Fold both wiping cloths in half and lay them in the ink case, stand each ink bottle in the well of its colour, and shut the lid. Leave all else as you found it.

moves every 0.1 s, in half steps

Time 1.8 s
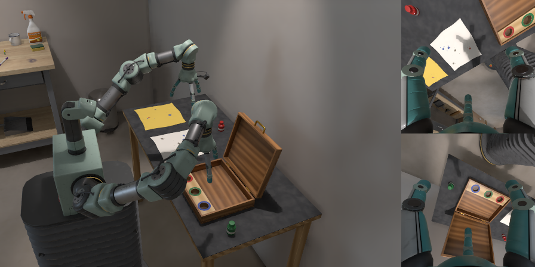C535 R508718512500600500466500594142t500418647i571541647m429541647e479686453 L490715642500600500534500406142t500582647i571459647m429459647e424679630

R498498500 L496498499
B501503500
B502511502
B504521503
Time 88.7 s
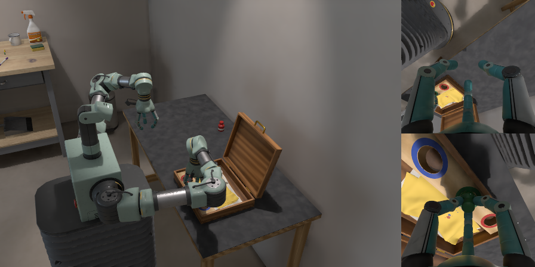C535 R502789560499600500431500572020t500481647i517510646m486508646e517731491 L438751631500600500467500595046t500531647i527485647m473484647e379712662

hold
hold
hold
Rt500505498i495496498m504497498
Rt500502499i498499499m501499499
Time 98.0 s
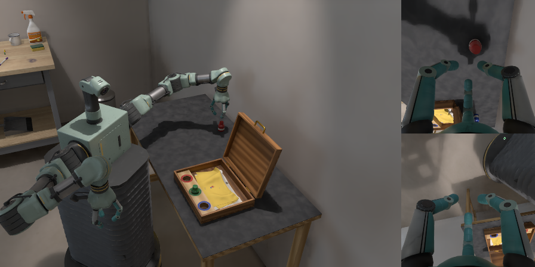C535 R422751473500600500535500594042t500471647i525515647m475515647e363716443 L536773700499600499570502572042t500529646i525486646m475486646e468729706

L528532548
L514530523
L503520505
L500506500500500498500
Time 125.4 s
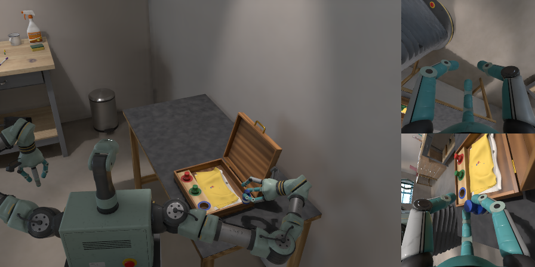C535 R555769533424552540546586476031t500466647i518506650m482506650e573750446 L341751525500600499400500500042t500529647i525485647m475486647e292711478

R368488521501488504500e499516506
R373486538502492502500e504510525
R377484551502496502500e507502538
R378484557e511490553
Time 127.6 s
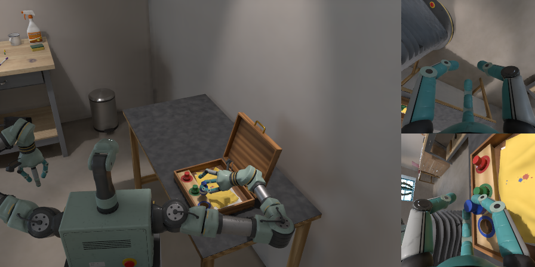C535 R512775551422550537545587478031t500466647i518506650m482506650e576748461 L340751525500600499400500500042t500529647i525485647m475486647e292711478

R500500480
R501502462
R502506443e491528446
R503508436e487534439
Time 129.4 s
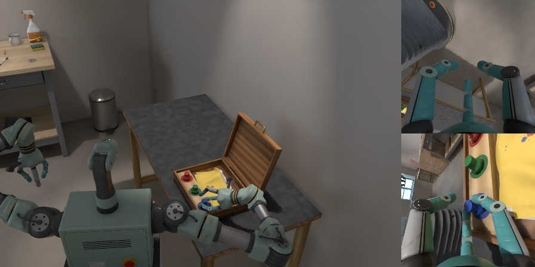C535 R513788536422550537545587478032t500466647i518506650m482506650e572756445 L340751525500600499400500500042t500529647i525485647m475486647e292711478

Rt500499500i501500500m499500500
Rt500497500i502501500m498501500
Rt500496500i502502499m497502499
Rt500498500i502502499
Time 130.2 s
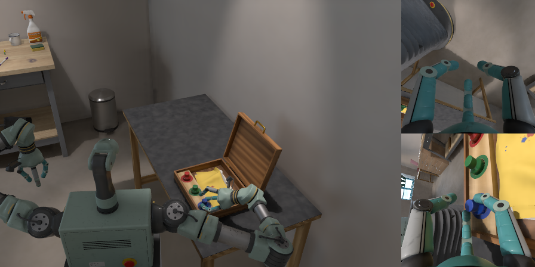C535 R513787536422550537545587479036t500468647i521508649m478508649e572756445 L340751525500600499400500500042t500529647i525485647m475486647e292711478

R500454498t500506500i504505498m496506498e501498504
R502420502498502498500i503505498m497505498e505492509
R507394507495504495500t500502500i501503499m499503499
R524384525482512487500
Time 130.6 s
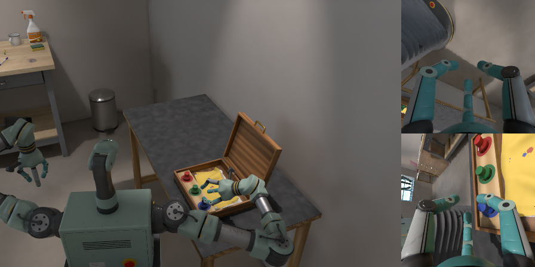C535 R514773537423552537547585476038t500473647i524513647m476513647e573754446 L340751525500600499400500500042t500529647i525485647m475486647e292711478

R541386544471520479500
R554394560463530471500m501500500
R559398567461536467500
R563402570462542465500
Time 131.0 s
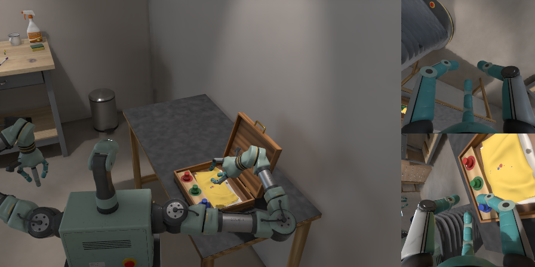C535 R524756548441573535554568450038t500473647i524514647m477513647e576742462 L340751525500600499400500500042t500529647i525485647m475486647e292711478

R565402570464544465500
R565404570468546464500
R563404570472548463500
R563404570474550461500e462416621
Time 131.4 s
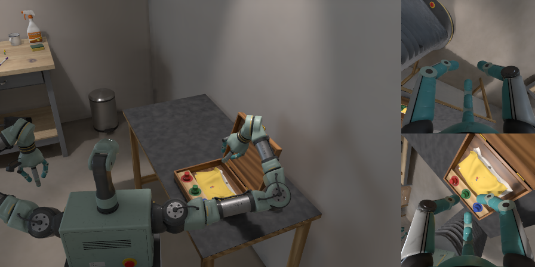C535 R537740560468589532548544424038t500473647i524513647m477513647e574730485 L340751525500600499400500500042t500529647i525485647m475486647e292711478

R561404570478552462500
R561402570483554460500
R563404570485554459500e434372572
R565404570489554457500e423360557
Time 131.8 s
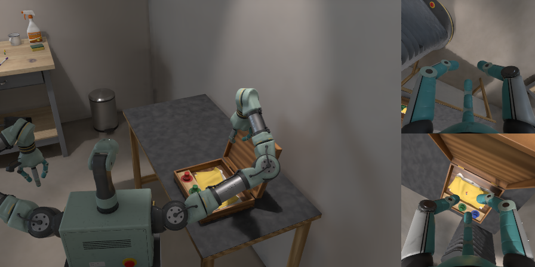C535 R548724574499596527528526408038t500473647i524513647m477513647e565712502 L340751525500600499400500500042t500529647i525485647m475486647e292711478

R567404567494554456500e412362549
R571406568500554455500e401376551
R572416566502550456500e396402559
R569452557505540462500
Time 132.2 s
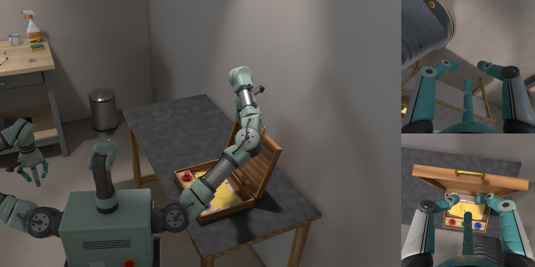C535 R561709586530593521503521402038t500473647i524513647m477513647e549690511 L340751525500600499400500500042t500529647i525485647m475486647e292711477

R563492546505528470500
R552524528503516482500
R536532515
R520522504
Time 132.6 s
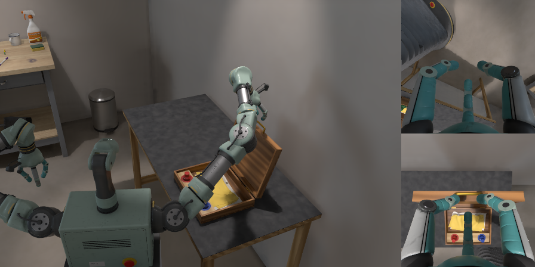C535 R569712591541589518496522403038t500473647i524513647m477513647e544689517 L340751525500600499400500500042t500529647i525485647m475486647e292711477

hold
R500500498
hold
hold
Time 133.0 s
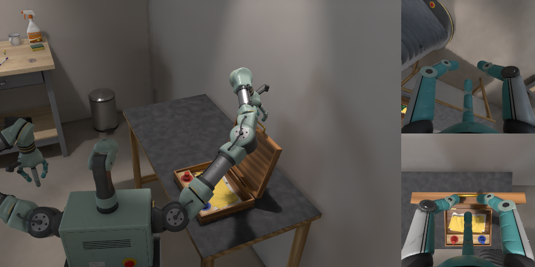C535 R569712592541589519496522403038t500473647i524513647m477513647e545690517 L340751525500600499400500500042t500529647i525485647m475486647e292711477

hold
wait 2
R504510499t500505500i495497500m505498500
R510522500t500506500m505497500
R516532503t500506500i494497500m505497500
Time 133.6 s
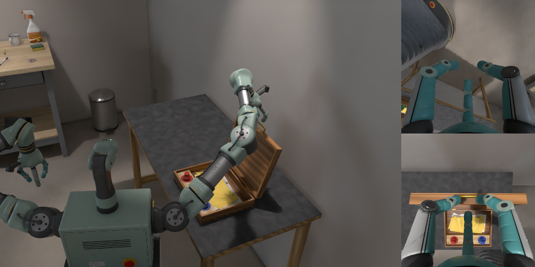C535 R570714592541589519496522403031t500477647i521512647m480512647e546692517 L340751525500600499400500500042t500529647i525485647m475486647e292711477

R516534503502500500500t500503499i495497498m504497498
R514532502t500510496i487493494m512493494
R514530502t500501500i499499500m501499500
R512526502
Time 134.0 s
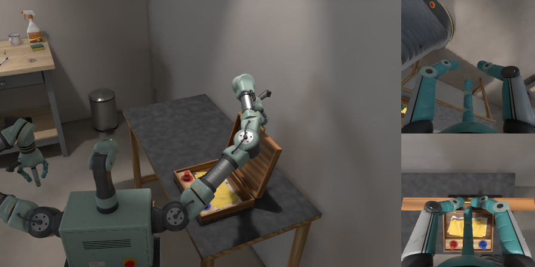C535 R573720593541589520496523403013t500484645i512506644m488507644e549695516 L340751525500600499400500500042t500529647i525485647m475486647e292711477

R511532504t500499501i501502502m498501502
R511532504t500504499i497500500m505497498
Rt500506498i495500500m507496497
Ri496501501m504498498
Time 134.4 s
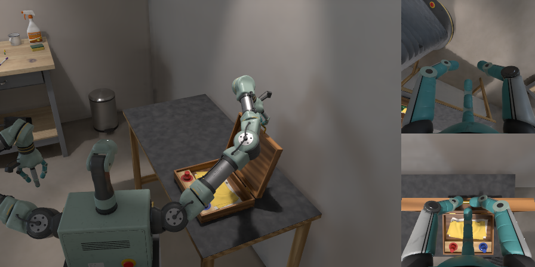C535 R574720593543588520496524403015t500480647i513504642m489506644e549696516 L340751524500600500400500500042t500529647i525485647m475486647e292711478

Rt500505498i497502502
R504526503t500504498i499503502m498502501
Rm497502501
R499520504497498506500t500502499i501504503m495503502
R497514504495498507500t500498500i505507504m492504502
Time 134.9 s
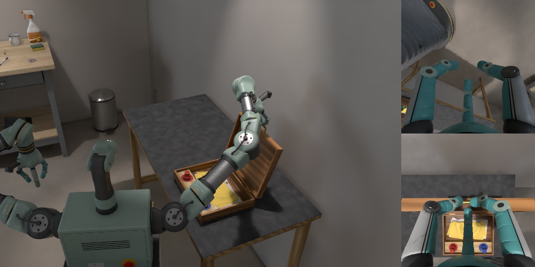C535 R574721593543588520496524403016t500481646i514504642m488507645e549696517 L340751524500600500400500500042t500529647i525485647m475486647e292711478

R495510503t500495500i508508505m491505502
R495508503495498505500t500494500i509508505
R498506502t500495500i509508505
Ri508508505
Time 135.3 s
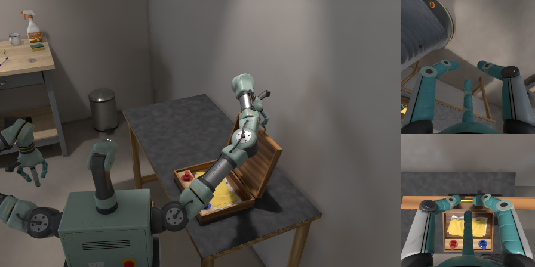C535 R572720594541589518497522402030t500475646i519509644m479512647e547695518 L340752525500600499400500500042t500529647i525485647m475486647e292711478

R507508497499498504500i507508505
Ri507508505
Rt500501500i507509505
hold
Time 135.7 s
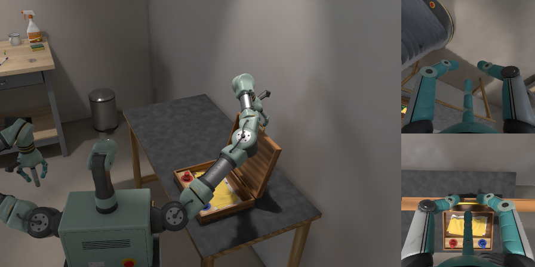C535 R572721594540590518497521402037t500473647i525515648m479512647e547696518 L340751525500600499400500500042t500529647i525485647m475486647e292711477

Rt500502500i498499499
Ri496496498
Ri496495498
Rt500502500
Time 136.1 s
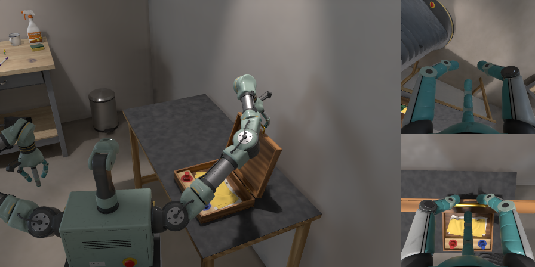C535 R573722594539590518497521402035t500474647i523514648m479512647e548696518 L340751525500600499400500500042t500529647i525485647m475486647e292711477

hold
hold
R497496495t500502499
hold
hold
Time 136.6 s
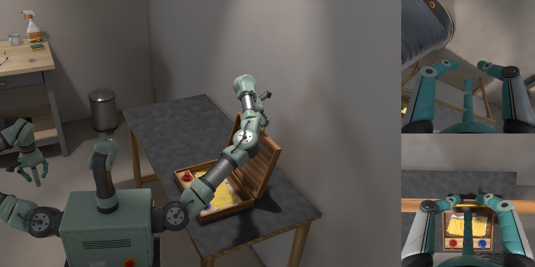C535 R573721593539590518497521402034t500475647i522513647m479512647e548696517 L340751525500600499400500500042t500529647i525485647m475486647e292711477

hold
R504502499500502498500
R508508499503502496500
R512514500
R512514500503502496500m499501500
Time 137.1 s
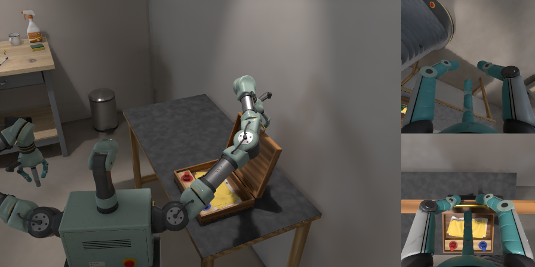C535 R574722594541589519496522403032t500475646i522513647m480511646e549697517 L340751525500600499400500500042t500529647i525485647m475486647e292711477

R510512500
Rt500499500m495503502
R504506499500500500500m494504503
Rm493504503
Rm492505503
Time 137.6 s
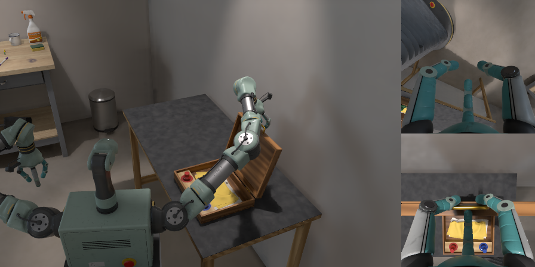C535 R574723594541589519496523403031t500475646i522513647m483510644e549697517 L340751525500600499400500500042t500529647i525485647m475486647e292711478

R505506497t500504500i495497499m497501503
Rt500511500i489494499m505497502
Rt500511500m506497502
Rt500504499i494497498m502499500
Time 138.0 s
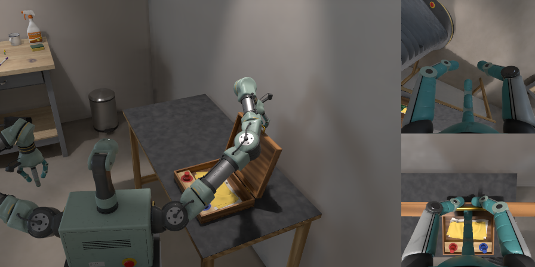C535 R575724594541589519496523403014t500484647i513508646m488507646e549698517 L340751525500600499400500500042t500529647i525485647m475486647e292711478

Rt500509496i488493494m510495495
Rt500514493i483490490m515491491
Rt500511496i488493494m511494495
Rt500502500i497499500m502499500
Rt500500501i499501500m501501500
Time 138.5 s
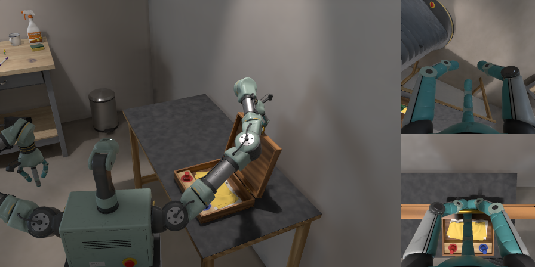C535 R575724594541589519496523403000t500490644i506503643m493503643e550698517 L340751525500600499400500500042t500529647i525485647m475486647e292711477

Rt500495502i505504503m495504503
Rt500497502i505504503m495503503
Rt500497502
hold
Rm499501501
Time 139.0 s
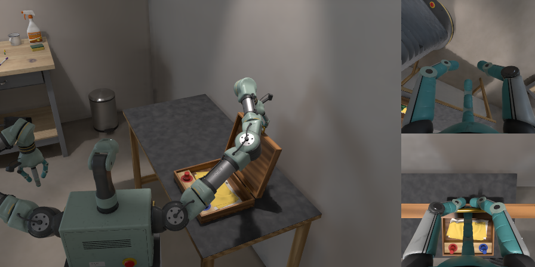C535 R575724594541589519496523403009t500486647i511506646m490506646e550698517 L340751525500600499400500500042t500529647i525485647m475486647e292711477

R487494492
R470490485t500501500m499501501
R450484475
R435482468m498501501
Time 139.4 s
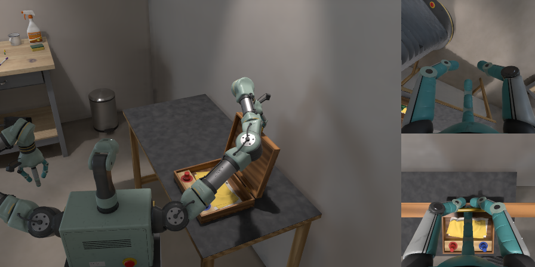C535 R571723592541589519496523403010t500486647i511506646m490506646e551697515 L341751525500600499400500500042t500529647i525485647m475486647e292711477

R423482462t500501499
R414486458
R408490455
R403496452m498501501e497478481
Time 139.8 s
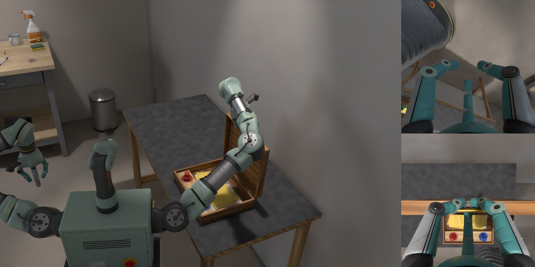C535 R557721585542589520496523403010t500487646i511506646m489506647e552694511 L340751525500600499400500500042t500529647i525485647m475486647e292711477

R403502452m498501501
R401508450
R403516452m499501500
R405522453500500500500m501500499e489488506
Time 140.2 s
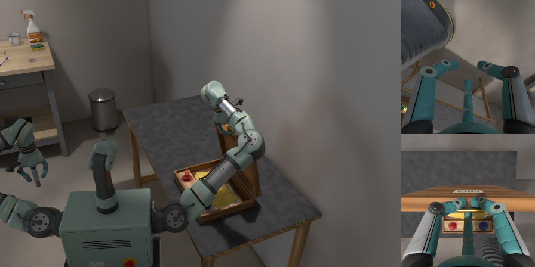C535 R539722577542589520496523403011t500487646i511506646m488507647e551691509 L340751525500600499400500500042t500529647i525485647m475486647e292711477

R406530455500500498500e486490510
R408536455501500496500e483492517
R410544456503500494500e478492522
R412550456503500492500e472494530
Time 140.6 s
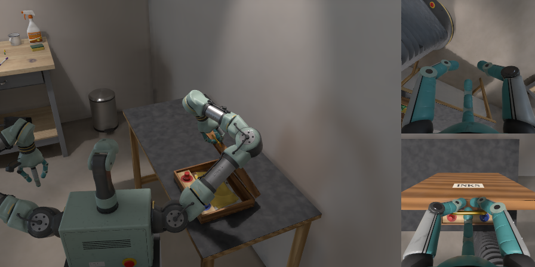C535 R523729570544587520497524403010t500487646i511506646m488507646e548689511 L340751525500600499400500500042t500529647i525485647m475486647e292711478

R416556459504500491500
R420562459504500491500m501499500
R425566462504500491500e458506553
R429572465506500491500e451506558
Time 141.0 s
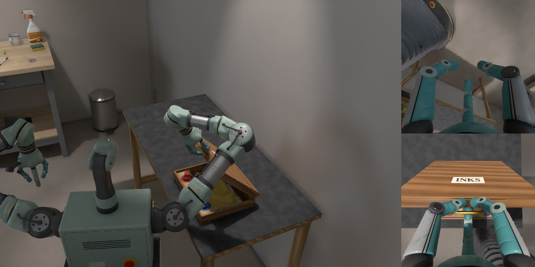C535 R508740563550584523499527404011t500487646i511506646m488507647e542689518 L340751525500600499400500500042t500529647i525485647m475486647e292711477

R433578466506500491500
R437582468506500491500m502498499
R442586471504500491500e434528572
R448590472504500491500e428532571
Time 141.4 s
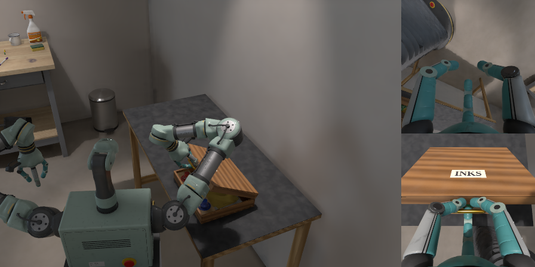C535 R497754558555579526501531405011t500487646i511506646m488507647e532692530 L340751525500600499400500500042t500529647i525485647m475486647e292711477

R456592476504500491500m503498499
R461592479506500491500
R471586483505500493500e433550557
R476580486503500492500m503499498e437544548
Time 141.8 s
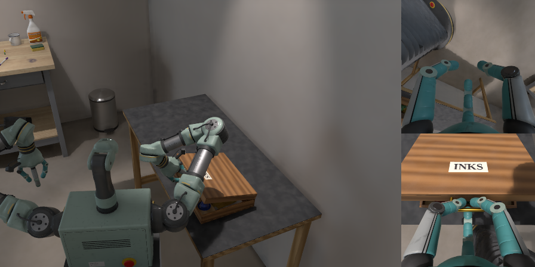C535 R490771554560575528503533406010t500487646i511506646m488506647e519700542 L340751525500600499400500500042t500529647i525485647m475486647e292711477

R484568489503500494500
R488558490503500494500
R491544492503500496500
R495534493
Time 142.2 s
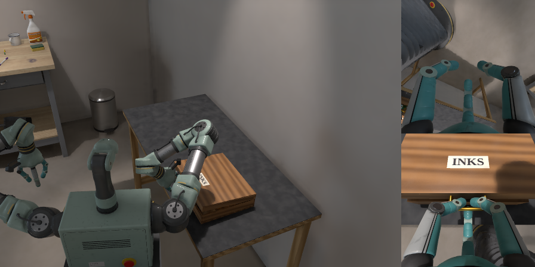C535 R487782553563572529504535406010t500487646i511506647m489506647e510707548 L340751525500600499400500500042t500529647i525485647m475486647e292711477

R497524495500500498500
R499518496
R498514498500500498500
R498512498
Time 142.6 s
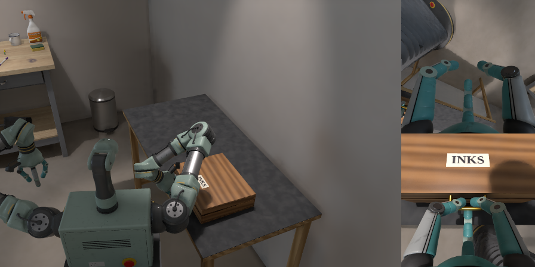C535 R487787553564571530505535406010t500487646i512506647m489506647e508710550 L340751525500600499400500500042t500529647i525485647m475486647e292711477

R500510498502500498500t500500501
R500508498i499500500
R500506498
R500506498
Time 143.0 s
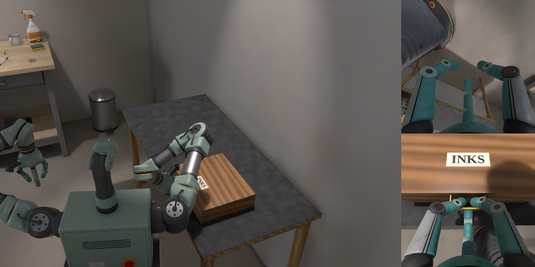C535 R486789553565570530505536407010t500487647i512506647m489507647e506712551 L340751525500600499400500500042t500529647i525485647m475486647e292711477

R501506496t500500499
R501506496t500501499m501499499
R500506498
R500504498t500502499i498501499m499501501
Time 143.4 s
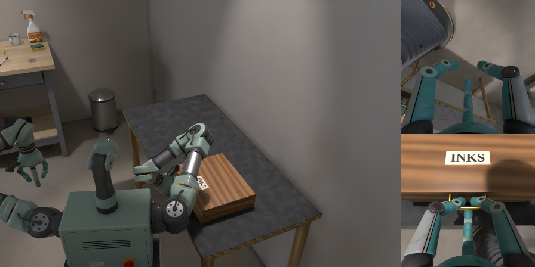C535 R486790552565570530505536407010t500485647i513506647m491505645e506713551 L340751525500600499400500500042t500529647i525485647m475486647e292711477

Ri497501499m498501501
Rt500503499
hold
R500498498500500500500t500504498i497502499
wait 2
Ri497501499
Rt500504499
Rt500498499i501504499m496502500
Ri502504499
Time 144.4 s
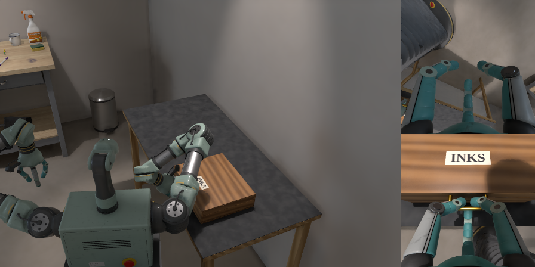C535 R486790553565570530504536407011t500486647i512507646m488507646e506713551 L340751525500600499400500500042t500529647i525485647m475486647e292711477

Rt500497499i502504500
Ri501504500
R495494495t500499500i501503500
R485484491500498500500t500499500
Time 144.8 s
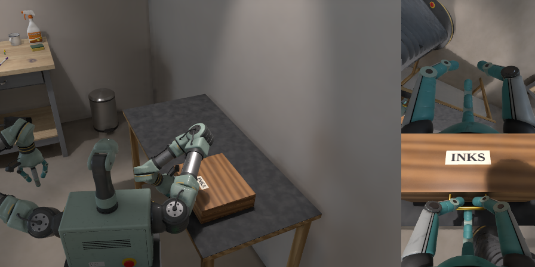C535 R486790552565570530505536407019t500483646i516510646m485508646e506713551 L340751525500600499400500500042t500529647i525485647m475486647e292711477

R476472486i499500500m501500500
R469464482498498500500t500504499i494496498m505497498
R469454482t500509497i488493495m510494495
R476442486t500511495i486491492m513492492
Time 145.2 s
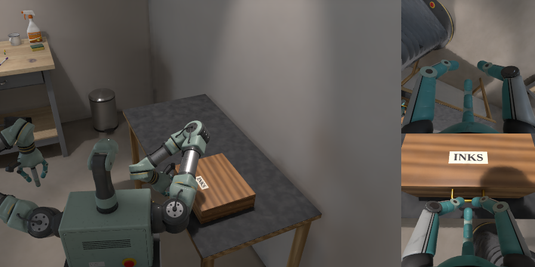C535 R481784550565570531506535407011t500485645i512507645m489506645e502709551 L340751525500600499400500500042t500529647i525485647m475486647e292711477

R493428482497500506500t500497501i503501502m496503502
R511418472493500517500t500494503
R525418460487500528500
R533424453484500534500
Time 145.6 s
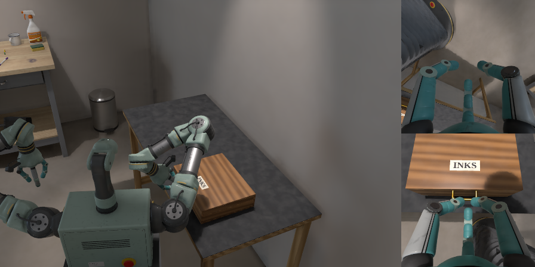C535 R481771546559576528503532405016t500483646i514507646m487508646e510700545 L340751525500600499400500500042t500529647i525485647m475486647e292711478

R533434453484500534500
R530444459487500530500
R522454465490500525500m499500500
R517466475491500517500i500501500
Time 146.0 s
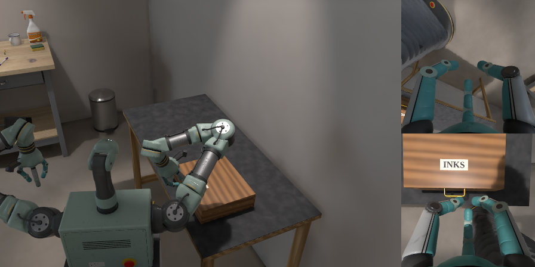C535 R486761538543588521498524403018t500483647i515508647m485509647e529698535 L340751525500600499400500500042t500529647i525485647m475486647e292711477

R511478482494500511500
hold
hold
hold
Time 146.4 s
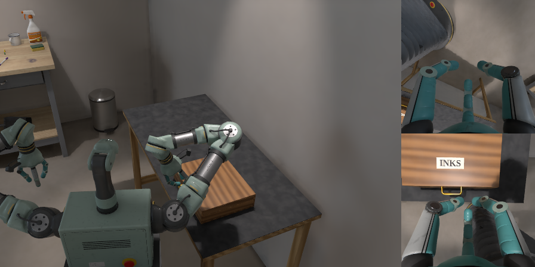C535 R487759536538591518497521402019t500483647i515509647m485509646e534698532 L340751525500600499400500500042t500529647i525485647m475486647e292711477

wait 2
R502498498
R504500499
hold
R504500499
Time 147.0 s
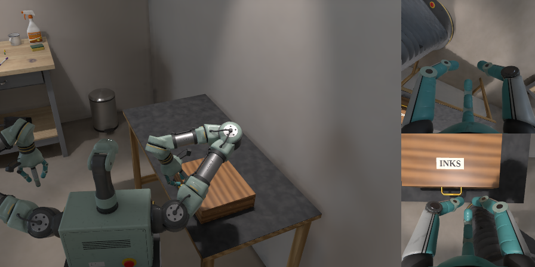C535 R487759536538590518497521402019t500483647i515509647m485509646e534698532 L340751525500600499400500500042t500529647i525485647m475486647e292711477

hold
R502498498
hold
hold
R502498498500502500500
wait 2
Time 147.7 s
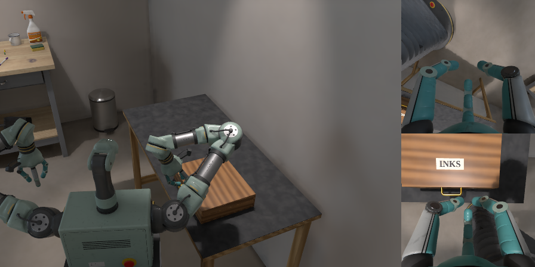C535 R488759536539590518496521402019t500483647i515509647m485509646e534698532 L340751525500600499400500500042t500529647i525485647m475486647e292711477

hold
hold
hold
hold
